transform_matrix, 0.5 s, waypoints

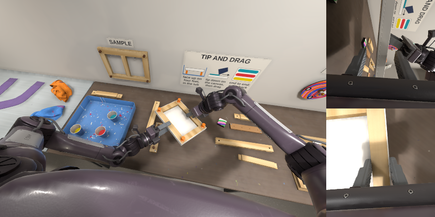R 550 -64 136, 20 39 -90, 71 -69 -14, 31. L 437 51 147, 71 -69 -14, 10 -9 99, 50. Base. Camera 127 14 766, 56 11 -82, 19 -98 0
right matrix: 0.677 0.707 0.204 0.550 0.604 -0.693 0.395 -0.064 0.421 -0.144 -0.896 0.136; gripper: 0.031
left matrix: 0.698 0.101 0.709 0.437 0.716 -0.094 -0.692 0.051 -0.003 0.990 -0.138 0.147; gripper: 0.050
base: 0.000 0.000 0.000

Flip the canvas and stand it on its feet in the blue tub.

right matrix: 0.681 0.703 0.203 0.550 0.602 -0.696 0.393 -0.064 0.417 -0.146 -0.897 0.137; gripper: 0.000
left gripper: 0.010
